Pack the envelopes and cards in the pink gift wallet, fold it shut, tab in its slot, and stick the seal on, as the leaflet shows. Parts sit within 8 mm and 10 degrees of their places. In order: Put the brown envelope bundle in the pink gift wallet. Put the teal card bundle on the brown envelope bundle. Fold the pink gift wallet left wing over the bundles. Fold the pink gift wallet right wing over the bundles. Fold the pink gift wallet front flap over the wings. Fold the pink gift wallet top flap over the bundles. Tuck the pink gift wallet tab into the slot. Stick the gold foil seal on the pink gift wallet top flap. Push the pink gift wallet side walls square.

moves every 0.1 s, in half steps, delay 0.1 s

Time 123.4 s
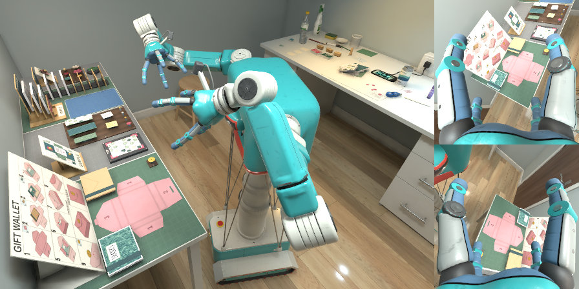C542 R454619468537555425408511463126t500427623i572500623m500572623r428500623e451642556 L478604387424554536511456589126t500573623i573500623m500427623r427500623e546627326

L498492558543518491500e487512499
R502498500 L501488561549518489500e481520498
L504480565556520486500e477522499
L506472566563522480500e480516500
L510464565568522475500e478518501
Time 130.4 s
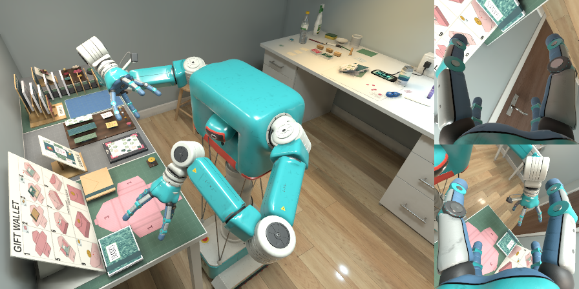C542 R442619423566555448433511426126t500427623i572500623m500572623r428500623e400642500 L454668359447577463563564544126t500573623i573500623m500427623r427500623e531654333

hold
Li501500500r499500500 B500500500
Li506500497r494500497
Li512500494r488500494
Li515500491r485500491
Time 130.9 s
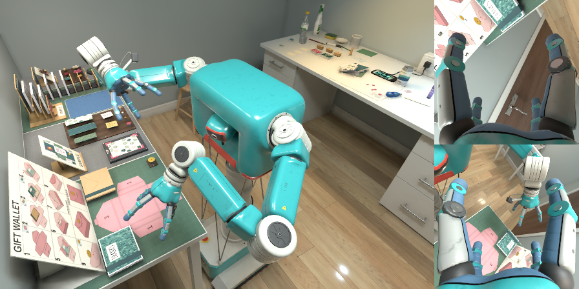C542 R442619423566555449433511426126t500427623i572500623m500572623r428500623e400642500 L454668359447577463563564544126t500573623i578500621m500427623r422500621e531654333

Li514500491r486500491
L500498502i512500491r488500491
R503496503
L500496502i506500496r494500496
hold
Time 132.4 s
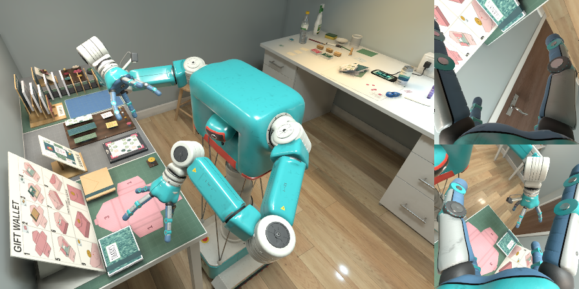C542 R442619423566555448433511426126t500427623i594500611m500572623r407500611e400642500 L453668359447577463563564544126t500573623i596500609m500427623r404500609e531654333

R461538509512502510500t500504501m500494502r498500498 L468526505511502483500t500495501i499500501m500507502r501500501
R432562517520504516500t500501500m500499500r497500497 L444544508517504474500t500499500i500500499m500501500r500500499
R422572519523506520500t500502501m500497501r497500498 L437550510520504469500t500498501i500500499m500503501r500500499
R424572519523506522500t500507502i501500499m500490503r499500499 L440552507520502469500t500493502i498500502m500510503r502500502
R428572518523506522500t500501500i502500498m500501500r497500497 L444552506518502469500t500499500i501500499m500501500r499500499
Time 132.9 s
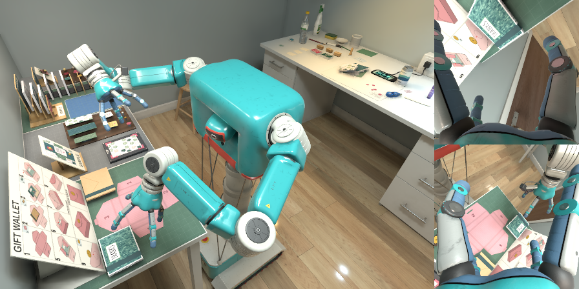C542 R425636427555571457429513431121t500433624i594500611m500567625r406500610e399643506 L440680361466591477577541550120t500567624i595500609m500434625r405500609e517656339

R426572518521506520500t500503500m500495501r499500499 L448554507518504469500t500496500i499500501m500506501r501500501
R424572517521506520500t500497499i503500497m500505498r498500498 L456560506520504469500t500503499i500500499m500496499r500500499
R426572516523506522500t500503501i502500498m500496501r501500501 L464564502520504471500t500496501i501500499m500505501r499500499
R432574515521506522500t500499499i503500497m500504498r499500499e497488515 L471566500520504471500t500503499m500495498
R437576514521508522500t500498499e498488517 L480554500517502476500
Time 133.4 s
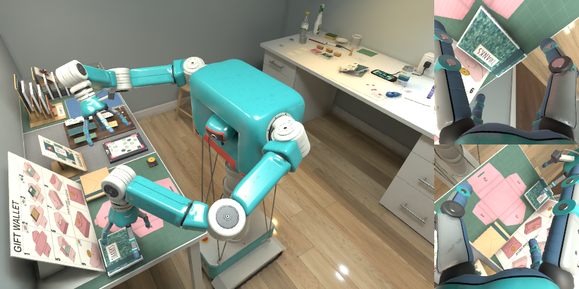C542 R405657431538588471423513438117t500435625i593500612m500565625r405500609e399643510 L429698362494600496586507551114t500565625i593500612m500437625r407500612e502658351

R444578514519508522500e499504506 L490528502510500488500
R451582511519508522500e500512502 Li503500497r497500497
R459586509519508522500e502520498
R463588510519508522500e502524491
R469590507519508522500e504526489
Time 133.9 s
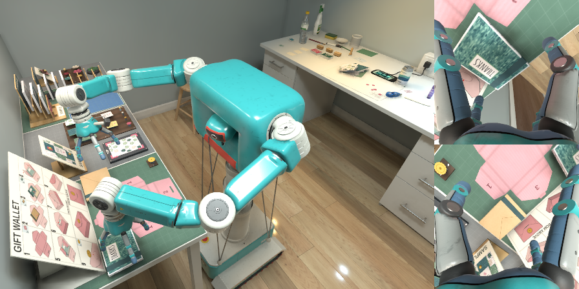C542 R391681434518597486416507446124t500432623i593500612m500568623r404500608e399646510 L428701363500600500586500551123t500568623i593500612m500432623r407500612e499658354

R473592506519508522500e504522489
R475594508519508522500e505528487
R477578505514506519500
R488540503509504512500
R498508502
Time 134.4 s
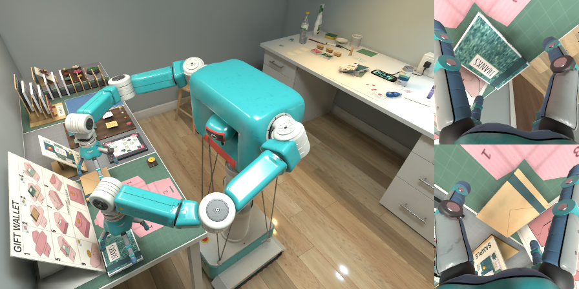C542 R384702436500600500413500451124t500431623i593500612m500568623r404500608e400652507 L428702363500600500586500551123t500568623i593500612m500432623r407500612e499658354

hold
R502496502
hold
hold
R504494501
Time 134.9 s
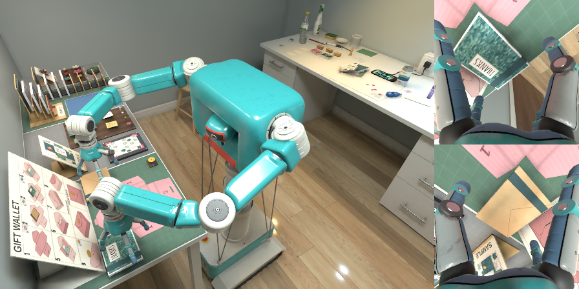C542 R384702436500600500412500452124t500431623i593500612m500568623r404500608e400652507 L428701363500600500586500551123t500568623i593500612m500432623r407500612e499658354

hold
R502494500
hold
hold
R490522500500498500500
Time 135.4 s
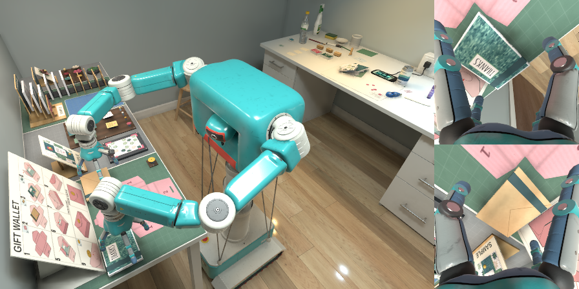C542 R384701436500600500413500452124t500431623i593500612m500568623r404500608e400652507 L428702363500600500586500551123t500568623i593500612m500432623r407500612e499658354

R477546497500496500500
R472556496500494500500
R476552495
R485542497498498500500
R494532499
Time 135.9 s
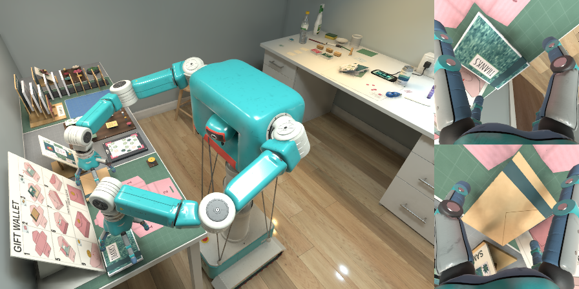C542 R378715434500600500414500448124t500431623i593500612m500568623r404500608e402658503 L428702363500600500586500551123t500568623i593500612m500432623r407500612e499658354

R498526500
R500524500
R502514502
R500504502t500505500m500498499
R498500500t500512500m500490499
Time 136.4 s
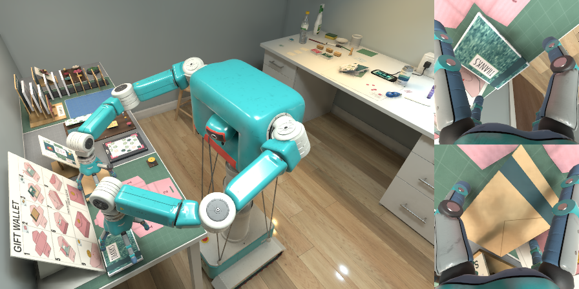C542 R378720434500600500414500448120t500433624i593500612m500566624r404500608e403661503 L428701363500600500586500551123t500568623i593500612m500432623r407500612e499658354

R498498498t500508500m500499500
R500496498t500504501i502500498m500493502r502500502
Rt500507501i499500500m500486502r505500504
Rt500510502i497500502m500480502r505500504
R500492500t500511501i496500503r505500504
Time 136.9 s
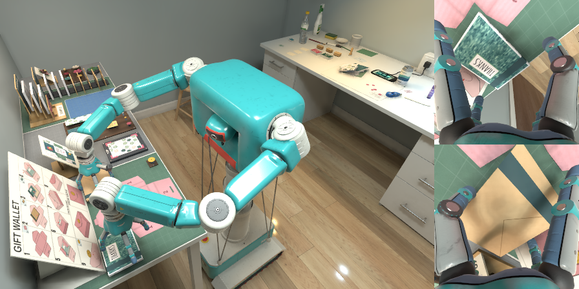C542 R377720434500600500414500448108t500439624i589500614m500560624r407500611e403661502 L428702363500600500586500551123t500568623i593500612m500432623r407500612e499658354

R502478502t500513501i497500502m500482501r505500504
R507464503i498500501r505500504
R518460496r506500504
R532466489i501500499r506500504
R556478475r506500504
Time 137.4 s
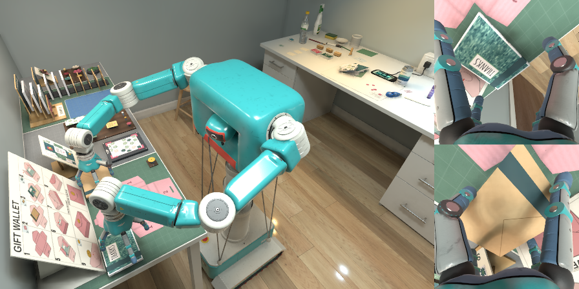C542 R381713433500600500414500448107t500440624i582500620m500560624r415500617e402658503 L428701363500600500586500551123t500568623i593500612m500432623r407500612e499658354

R576488463r506500503e505498476
R589494456r506500503
R594496453
R593500455r505500502
R587502458
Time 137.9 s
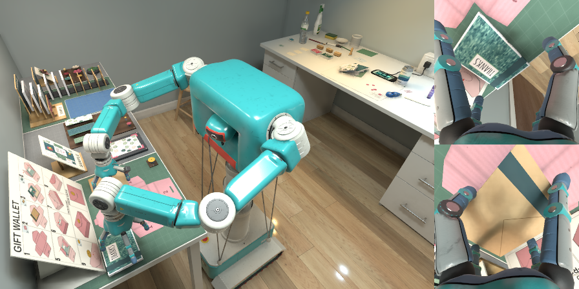C542 R403712421500600500414500448107t500440624i581500620m500560624r422500621e405659494 L428702363500600500586500551123t500568623i593500612m500432623r407500612e499658354

R578508462
R570516466
R565522469
R560524475
R537514484
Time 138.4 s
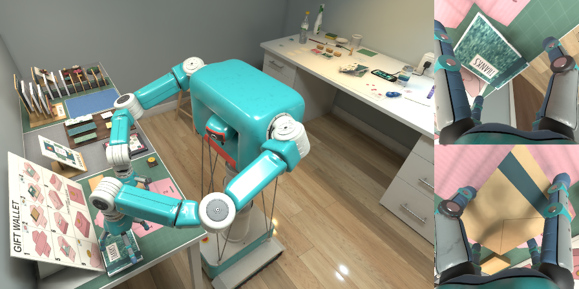C542 R422717412500600500414500448107t500440624i581500620m500560624r424500621e411664484 L428702363500600500586500551123t500568623i593500612m500432623r407500612e499658354

hold
hold
hold
hold
hold
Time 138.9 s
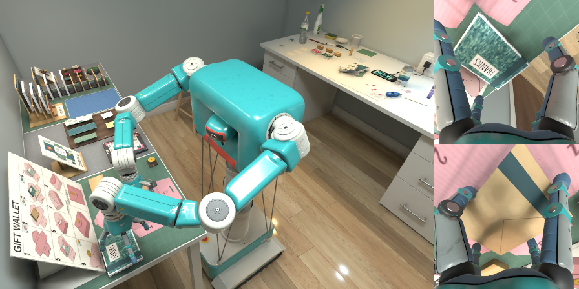C542 R424718411500600500414500448107t500440624i581500620m500560624r424500621e411665483 L428702363500600500586500551123t500568623i593500612m500432623r407500612e499658354

hold
R500498502
hold
hold
hold
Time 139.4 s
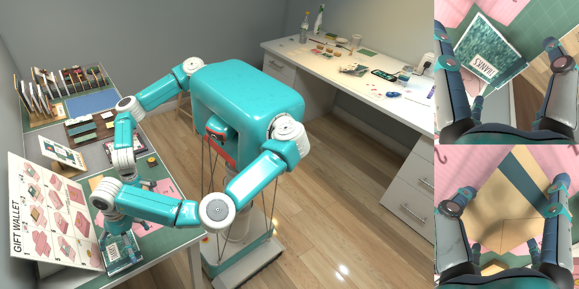C542 R423718411500600500414500448107t500440624i581500620m500560624r424500621e411665483 L428702363500600500586500551123t500568623i593500612m500432623r407500612e499658354

R503514505
R504530509
R504530509
R503518503 L498502500
R502508502e500498498 L486522501
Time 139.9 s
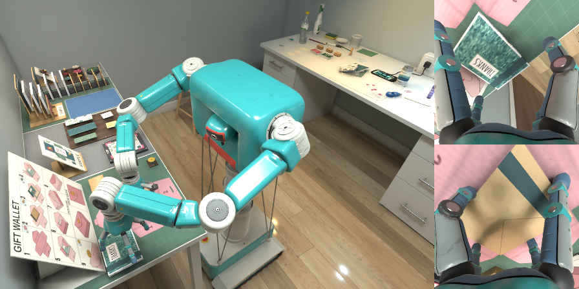C542 R424724413500600500414500448107t500440624i581500620m500560624r424500621e412668485 L428702363500600500586500551123t500568623i593500612m500432623r407500612e499658354

Rt500510501i503500498m500487501 L472542504
R500502500500500500500t500503500i501500499m500495500r501500501 L466552503
Rt500499500i501500500m500501500 L468550503
R502500502t500498500m500502500 L480540502
R502500502t500497501i501500499m500503501r501500500 L492532502
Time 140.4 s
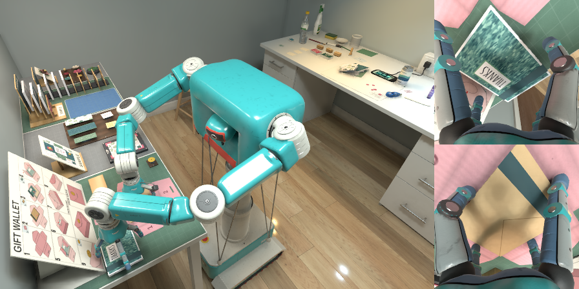C542 R424724413500600500414500448111t500438624i580500620m500562624r422500621e412667484 L420715363500600500586500551123t500568623i593500612m500432623r407500612e493660364

Rt500497501 L498528498
R502498502t500496500i503500498m500503500r498500499 L500526500
R501482506m500502500r497500499 L500514500
R496464509t500499499i514500490m500499499r481500488 Lt500495500m500502499
R488456519497494503500t500508499i514500489m500491499 L500500498t500488500m500508499
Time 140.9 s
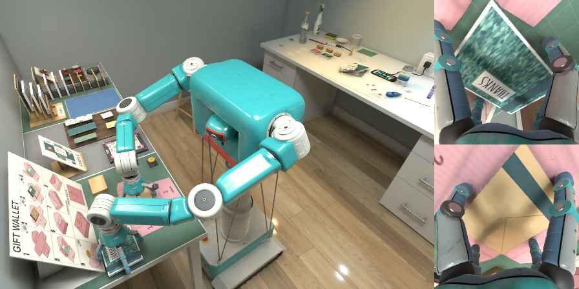C542 R424721414500600500414500448117t500434624i585500617m500565624r417500618e411665485 L419720363499600500586501551117t500567623i593500612m500436624r407500612e492663366

R481458533493486504500t500509499 L500500498500500498500t500496501i503500497m500503501r497500497
R470462552487478507500m500490499 Lt500493501i501500499m500511502r499500499
R463466565484472510500t500504500m500490500 L500494502t500490501i498500501m500517502r502500501
R458468571484470512500t500503500m500489500 Lt500489501i496500503m500518501r504500503
R458468571484468512500t500505500m500489500 L500494502t500488500i496500503m500517500r504500503
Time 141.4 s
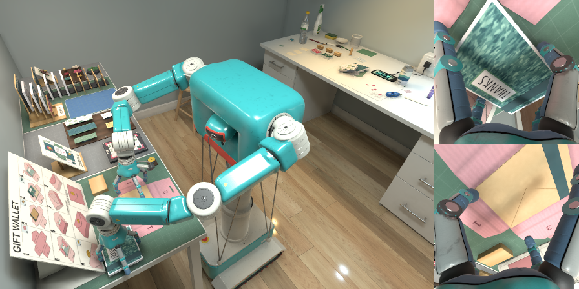C542 R415711427494599487427487432092t500445623i596500608m500550623r404500609e402661505 L419720363500600500586500551105t500560624i588500615m500441625r412500615e491662367

R459468573482468512500t500507500m500496500 L502478502i498500502m500518500r502500502
R458468571482470512500t500509500m500495500 L503462505t500487500i499500501r501500501
R464474561484470510500t500509500 L505460515t500488501
R473480547484468510500t500498500m500496500 L504466530
R480486531482468512500t500503500i499500501m500488498r501500501 L504478556
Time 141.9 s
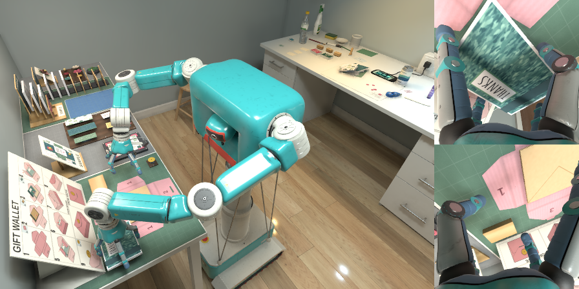C542 R404705444490594469452468418074t500455623i596500608m500542623r404500609e400656532 L420713366500600500586500551105t500560624i585500617m500441624r415500617e492660364

R488490519482470512500t500501500i500500501m500499500r500500499 L506488583
R490492512482470510500t500508499m500494499r501500500e508488547 L507494597e495510515
R492492512482468510500t500503500m500505501r499500499 L505494599
R492494512482468512500t500502500r497500497 L504494602
R490494512482468512500r497500497 L505500597
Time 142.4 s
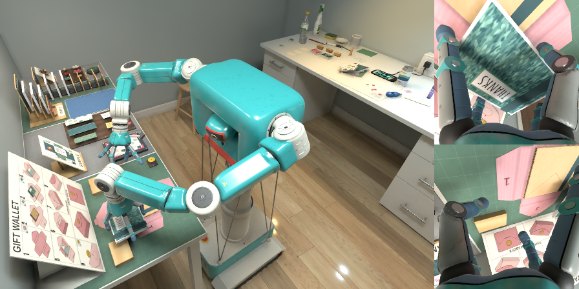C542 R401703447492586450482450415068t500458623i596500609m500539623r407500611e403654546 L421712391500600500586500551105t500560624i585500617m500441624r415500617e490663370

R490494510482470512500r497500497 L505506587
R492494510482470512500 L505512577
R492494512482468510500 L505518571
R490492512482468510500 L506518566500500502500
R490492510482468512500 L505510542
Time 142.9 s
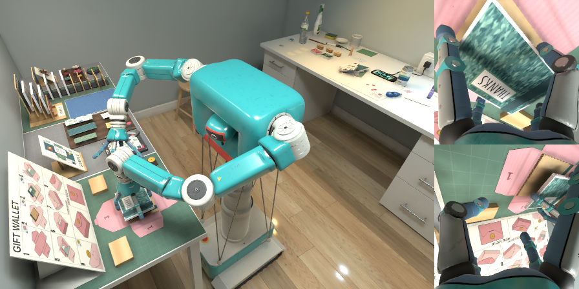C542 R399701449501576435511436424069t500458623i596500609m500541624r407500611e407652556 L422716412500600500586500551105t500560624i585500617m500441624r415500617e487667379

R492494510482468512500
R490494510484468512500
R492494510484470512500
R495494507490482508500
hold
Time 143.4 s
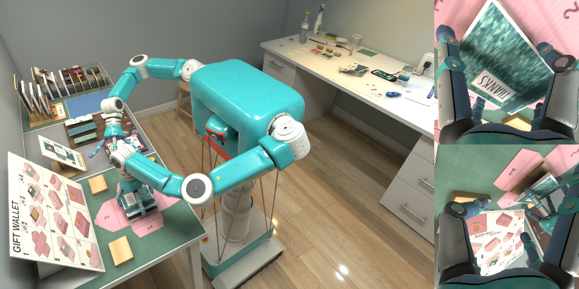C542 R397700452511567427535428440069t500458623i596500609m500541624r407500611e410653560 L422717413500600500586500551105t500560624i585500617m500441624r415500617e487668380

hold
hold
hold
hold
R502498500 L504514501
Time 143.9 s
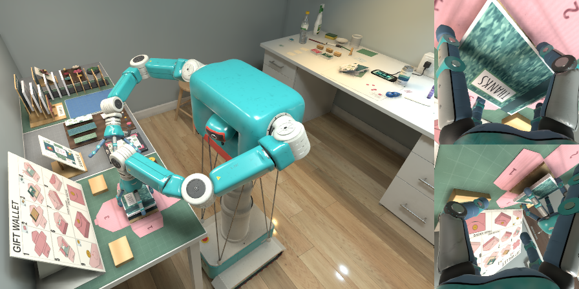C542 R397700452511567427536428440069t500458623i596500609m500541624r407500611e410653560 L422717413500600500586500551105t500560624i585500617m500441624r415500617e487668380

L506530501
L506530501
L502520502t500491501m500513501
Lt500497500m500504500
L502502502t500501500m500499500
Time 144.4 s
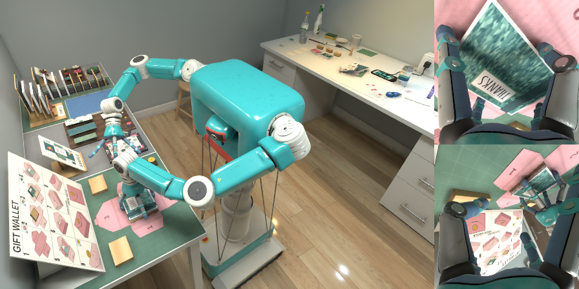C542 R397700451511567427536428440069t500458623i596500609m500541624r407500611e410654560 L423723413499600500586501551106t500560624i585500617m500440624r415500617e488671381

Lt500503500m500498500
Lt500504500m500498501
Lt500504500m500497501
Lt500506500i505500496m500493500r495500496
hold
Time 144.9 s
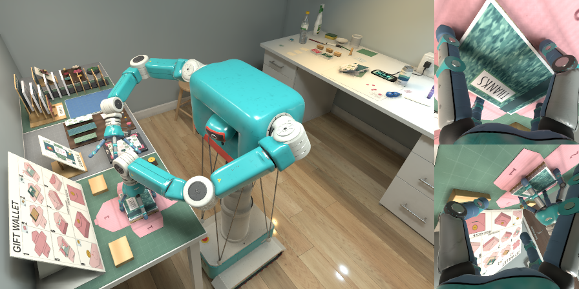C542 R397700451511567427536428440069t500458623i596500609m500541624r407500611e410654560 L423723413500600500586500551118t500566623i586500617m500435624r414500617e488671381

Li509500493m500497499r491500493
Li509500493r491500493
Li507500494
Lr497500497
Li503500498r498500498
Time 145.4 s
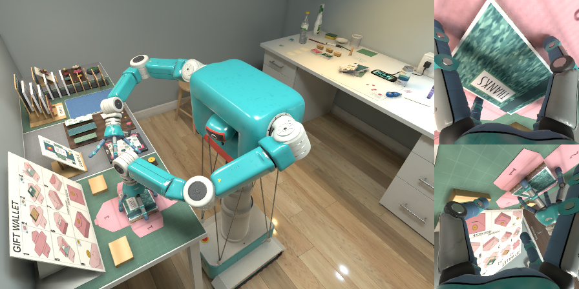C542 R397700451511567427536428440069t500458623i596500609m500541624r407500611e410654560 L423723413500600500586500551123t500569623i594500611m500432623r406500610e488671381

Lr498500498
L500494500
L500482500
L502470500i501500499
L507462494i502500498
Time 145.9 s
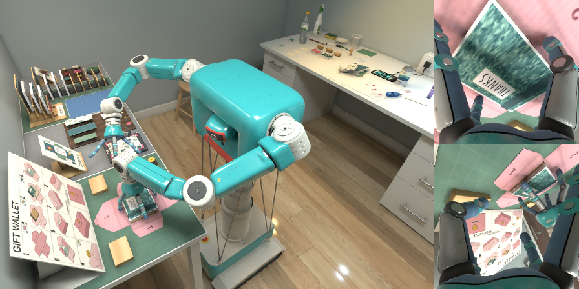C542 R397700451511567427536428440069t500458623i596500609m500541624r407500611e410654560 L423720413500600500586500551123t500569623i595500610m500432623r404500609e488670380

L512460487t500497500m500502500
L518460480496506511500t500496501i501500499m500506502r501500501e516490453
R503498497 L527464472491512524500t500497500m500503500r499500500e532500433
R512502481 L530470467488514529500t500499500m500503500
R521506465 L527474465490514529500t500495501i500500499m500508501r502500502
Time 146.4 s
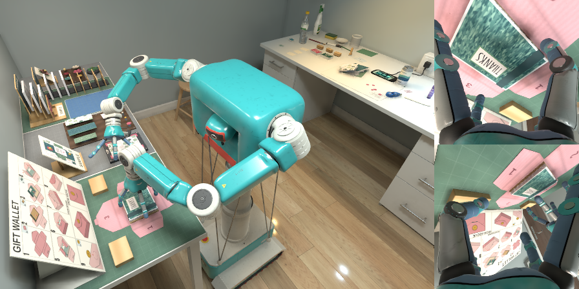C542 R398701450511567427536428440069t500458623i596500609m500541624r407500611e409654559 L428711407485599495588516544115t500565624i594500610m500436624r403500608e494669367

R523508456 L522480462490516529500t500497499i502500498m500503499r501500500
R525508454 L522484458488516529500t500497499m500503499
R525508454 L524486458488514529500t500498499m500502499
R525508456 L524486458490514529500t500497500m500504500
R523508456 L522490460490514529500t500497500m500504500
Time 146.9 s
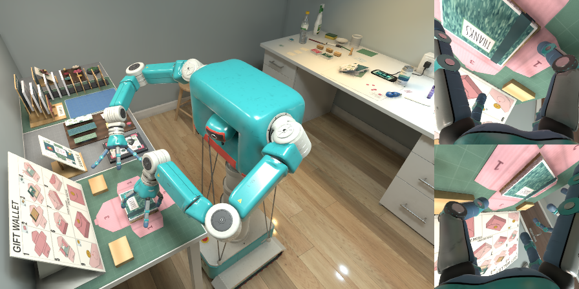C542 R404704437511567427536428440069t500458623i596500609m500541624r407500611e406660548 L433707395457590489585544529105t500560623i594500611m500442623r407500612e508671352

R523508456 L522494460488514529500t500496500m500505500
R525508456500498500500 L525500466488514529500m500504500
R525508454 L527504472490516529500t500497500m500504500
R525510454 L526510478490516529500t500497500
R523508456e496516456 L524514480488514529500t500497500
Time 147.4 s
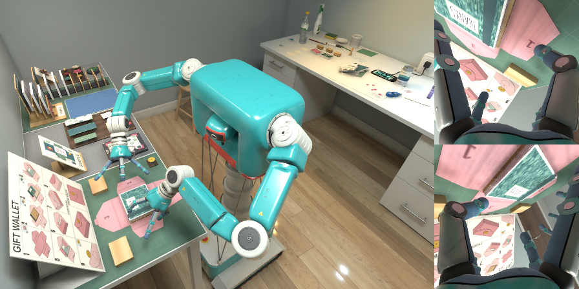C542 R410707425512567427536428440069t500458623i596500609m500541624r407500611e404666536 L439707386433573489572568513094t500555623i594500611m500448623r408500612e526675342

R523508456e496514456 L523518485488514529500t500496500
R524508458 L522518487490514527500i502500498m500506500
R515504474 L515512493494508518500m500501500
Lt500497500m500506500
L500496502500500500500t500501500i503500497m500497500
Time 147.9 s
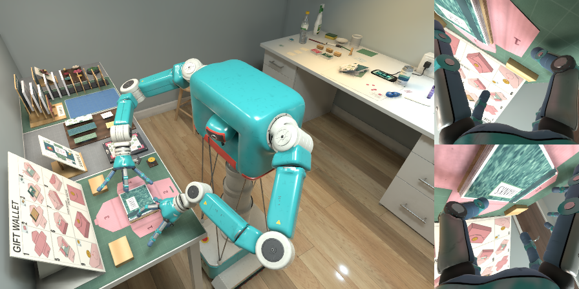C542 R414709416512567427536428440069t500458623i596500609m500541624r407500611e404669528 L443711383419558490558581501086t500551623i593500611m500451623r408500612e539680340

Lt500501500
L502498500t500501500i502500498
hold
hold
R503512495 L503506503i502500498
R504526491 L503512505500502500500
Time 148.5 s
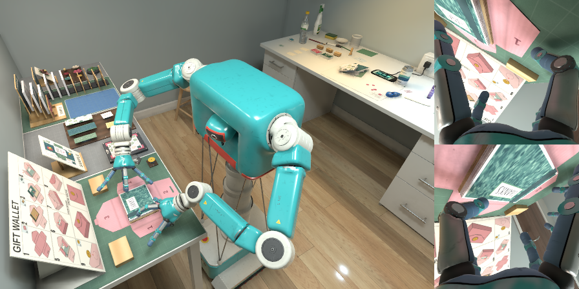C542 R414710416512567427536428440069t500458623i596500609m500541624r407500611e404670528 L443711383420559490559581502090t500552623i592500612m500448623r408500612e539680340

R505526495 L501514506i502500498
R502516500 L498510509i502500498
R500508502 L495504513i502500498
L495500513
R502502500t500496501 L496498509e490498502
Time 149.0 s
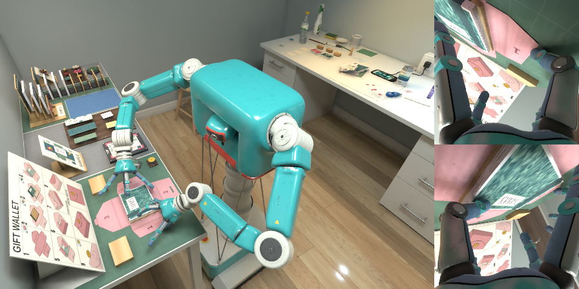C542 R414714415512567427537429440066t500462622i596500609m500541624r407500611e405672527 L442714385420559490559581501089t500551623i590500614m500448623r408500612e538682341

Rt500494501 L496498509t500501500
L495494507
Rt500493501 L497490507
Rt500492501 L497486507
L497482507
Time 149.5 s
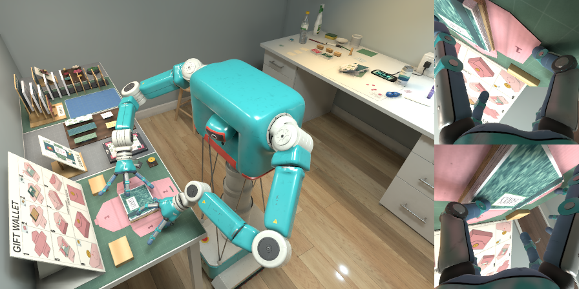C542 R415714415512567427537429440066t500462623i596500609m500541624r407500611e405672527 L442713386420559491560580500092t500554623i590500614m500448623r408500612e537681341

Rt500491501 L497482507t500497501
Rt500491501 L496482509
Rt500491501 L494482511t500495501
Rt500490501 L494482511
L493482514t500494500
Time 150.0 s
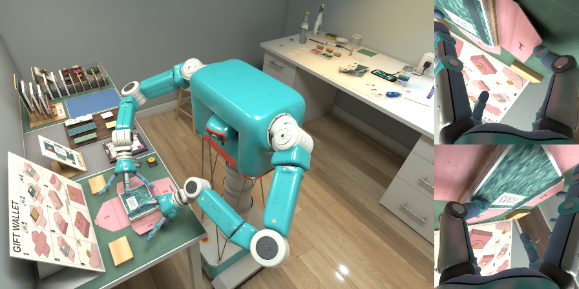C542 R415714415512567427537429440068t500460623i596500609m500541624r407500611e405672527 L441709387420560490560580500093t500555623i590500614m500448623r408500612e535679341

Rt500490501 L494484511t500494500
L502494498t500493500
Rt500490501 L510508479
Rt500489501 L512522479
L506528490t500502500
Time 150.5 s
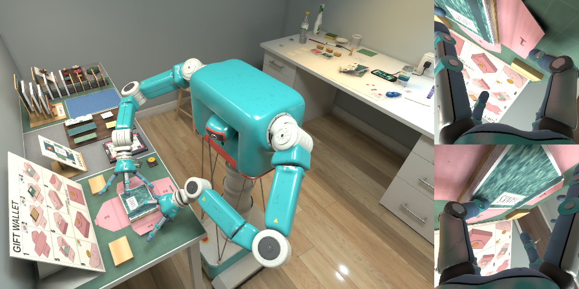C542 R415713415512567427537429440068t500459623i596500609m500541624r407500611e405672527 L443710385420559491559581501086t500548623i590500614m500448623r408500612e538680340

L502520500t500504500
Rt500489501
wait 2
Rt500489501
Rt500488501 L498498500
L498498498
L498498498
